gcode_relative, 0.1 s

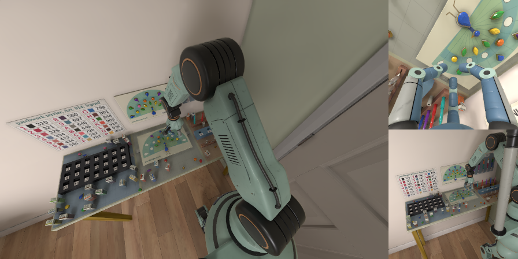R 489 90 881, 1 0 -100, 99 13 1, 27, tips 0 -22 147, 19 10 147, -18 11 147. Base. Camera 38 179 1532, 54 -25 -81, -42 -91 0

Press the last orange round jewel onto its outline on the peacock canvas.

G91 G1 X-26.0 Y-7.3 Z0.1 A-0.1 B0.0 C-2.1 S26.9
